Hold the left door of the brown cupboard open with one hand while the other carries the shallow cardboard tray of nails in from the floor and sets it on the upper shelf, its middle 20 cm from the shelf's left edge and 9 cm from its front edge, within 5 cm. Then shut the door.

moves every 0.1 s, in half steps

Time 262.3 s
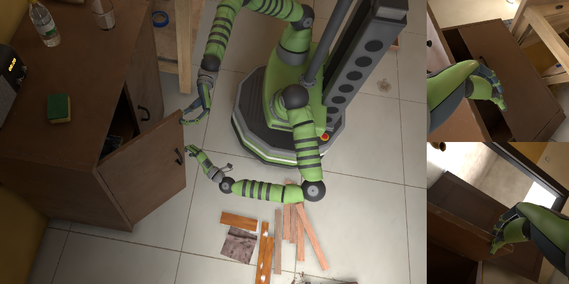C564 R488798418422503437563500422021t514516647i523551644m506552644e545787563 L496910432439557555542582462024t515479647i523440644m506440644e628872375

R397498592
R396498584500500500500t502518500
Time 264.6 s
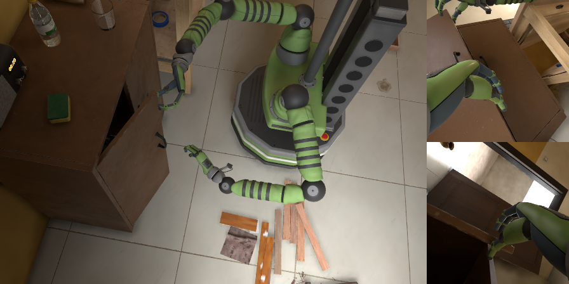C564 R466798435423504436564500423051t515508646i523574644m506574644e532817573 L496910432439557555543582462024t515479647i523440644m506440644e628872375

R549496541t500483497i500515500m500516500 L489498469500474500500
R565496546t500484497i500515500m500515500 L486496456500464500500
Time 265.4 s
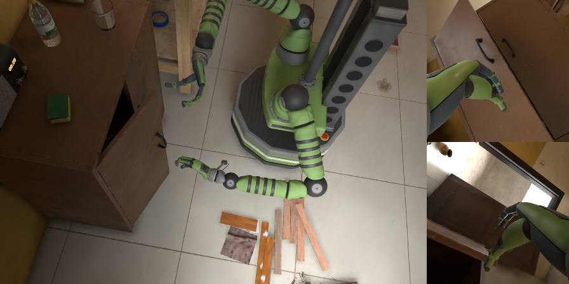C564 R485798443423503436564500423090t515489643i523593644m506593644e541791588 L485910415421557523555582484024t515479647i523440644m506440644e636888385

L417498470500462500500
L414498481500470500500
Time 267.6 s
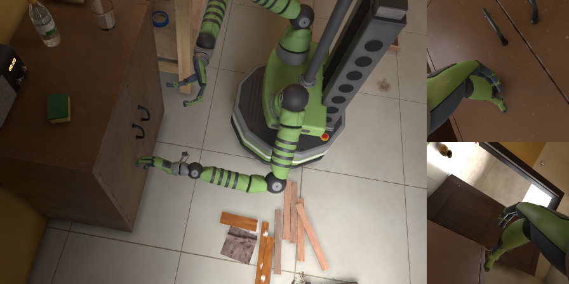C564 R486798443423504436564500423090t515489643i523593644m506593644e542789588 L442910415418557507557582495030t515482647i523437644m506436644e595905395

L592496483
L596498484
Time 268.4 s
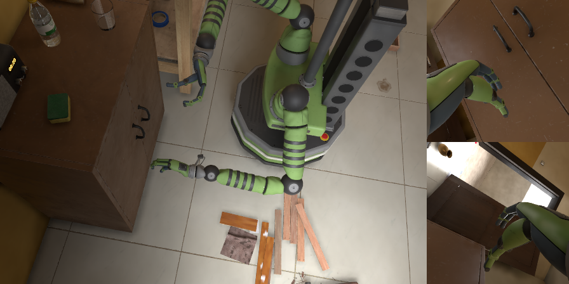C564 R486798443423504436564500423090t515489643i523593644m506593644e542789588 L460910411418557507557582495049t515491646i523426644m506427644e614904393

hold
hold
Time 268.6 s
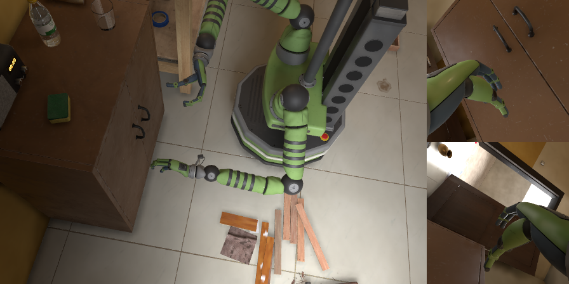C564 R486798443423504436564500423090t515489643i523593644m506593644e542789588 L460910411418557507557582495049t515491646i523426644m506427644e614904393

hold
hold
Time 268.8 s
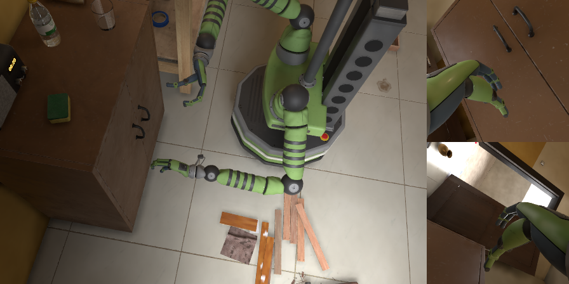C564 R486798443423504436564500423090t515489643i523593644m506593644e542789588 L460910411418557507557582495049t515491646i523426644m506427644e614904393

hold
hold
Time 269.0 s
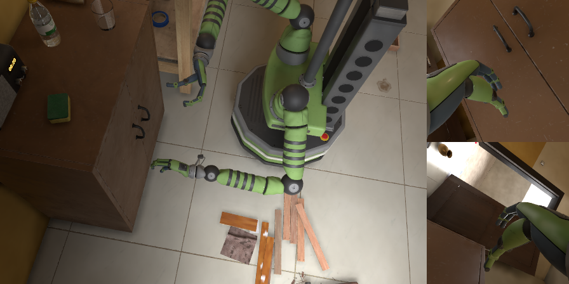C564 R486798443423504436564500423090t515489643i523593644m506593644e542789588 L460910411418557507557582495049t515491646i523426644m506427644e614904393

hold
hold
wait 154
done
